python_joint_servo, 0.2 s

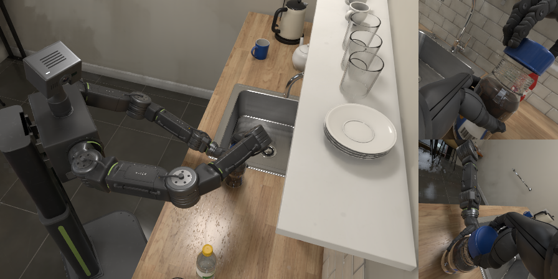R joints 103 51 -101 67 132 -77 -68, 578 -283 191, 0 0 -100, 17 99 0, 58, tips 13 8 105, 17 78 105, 3 79 105, -11 73 102, -23 74 92. L joints 63 -9 -85 52 3 -5 142, 581 -285 80, -9 -96 -26, -100 9 0, 71, tips 13 1 105, 18 -86 105, 3 -79 106, -10 -79 103, -23 -81 89. Torso joints 758. Camera 60 -933 1184, 34 57 -75, 88 -48 4
right.servo_j([1.802, 0.882, -1.764, 1.162, 2.305, -1.345, -1.189])
right.gripper.move(0.058)
right.move_thumb(0.013, 0.008, 0.105)
right.move_index(0.017, 0.078, 0.105)
right.move_middle(0.003, 0.079, 0.105)
right.move_ring(-0.011, 0.073, 0.102)
right.move_little(-0.023, 0.074, 0.092)
left.servo_j([1.103, -0.150, -1.484, 0.906, 0.057, -0.086, 2.470])
left.gripper.move(0.071)
left.move_thumb(0.013, 0.001, 0.105)
left.move_index(0.018, -0.086, 0.105)
left.move_middle(0.003, -0.079, 0.106)
left.move_ring(-0.010, -0.079, 0.103)
left.move_little(-0.023, -0.081, 0.089)
torso.move(0.758)

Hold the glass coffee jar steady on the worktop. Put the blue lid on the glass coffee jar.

right.servo_j([1.791, 0.885, -1.763, 1.152, 2.305, -1.346, -1.204])
right.gripper.move(0.043)
right.move_thumb(0.014, 0.046, 0.095)
right.move_index(0.017, 0.055, 0.104)
right.move_middle(0.004, 0.065, 0.104)
right.move_ring(-0.011, 0.067, 0.102)
left.servo_j([1.104, -0.155, -1.490, 0.897, 0.063, -0.083, 2.474])
left.gripper.move(0.056)
left.move_thumb(0.013, -0.034, 0.103)
left.move_index(0.017, -0.069, 0.108)
left.move_middle(0.003, -0.066, 0.104)
left.move_ring(-0.010, -0.072, 0.103)
